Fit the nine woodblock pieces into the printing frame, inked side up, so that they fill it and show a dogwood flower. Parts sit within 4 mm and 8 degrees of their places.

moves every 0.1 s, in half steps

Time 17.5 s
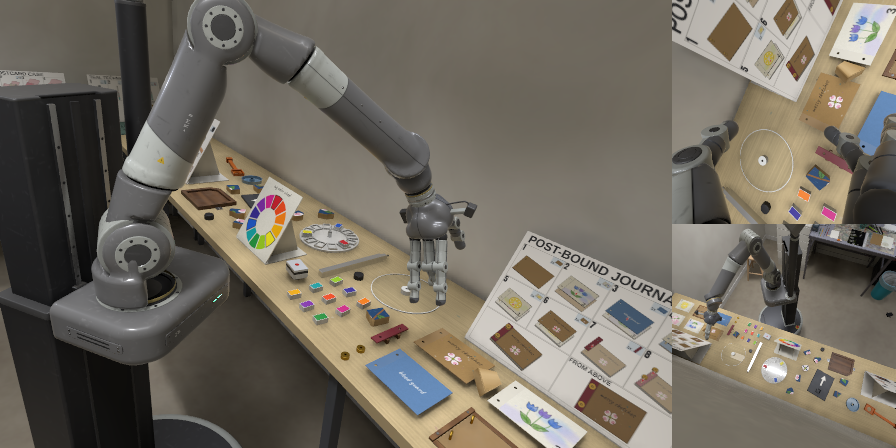C524 R582609454552585507453536420115t500426676i530625657m500565678r470625657e461503431

R547540404486526506500t500507499m500487500
R542544411482526511500t500508500m500487501
R542546419476526518500t500509500m500488500
R539546428471526520500t500510500m500488500
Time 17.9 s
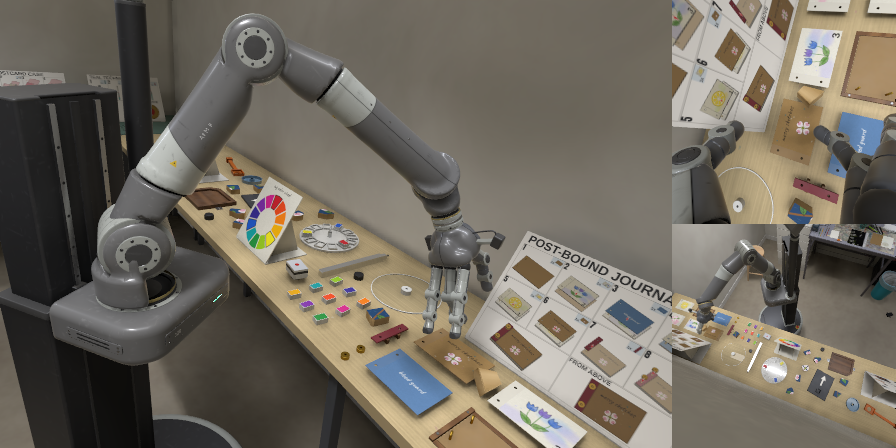C524 R592618433544589486435521427092t500434676i530625657m500550678r470625657e474511438

R534548437469524520500t500510500m500495500
R529550448471522520500t500510500m500495500
R523550459474518517500t500510500m500496500
R517552474477512512500t500510500
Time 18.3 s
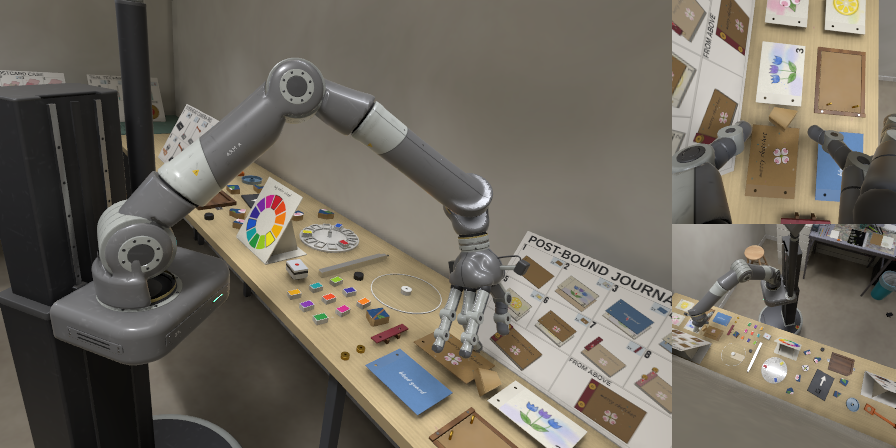C524 R598628421527589464423498436076t500444676i530625657m500543678r470625657e490526448

R509544486485508508500t500512500
R504532493492504504500t500502500m500496500
R501518496t500506499i500496504m500488498r500497502
R500508500t500504500i500499500m500501500r500500499
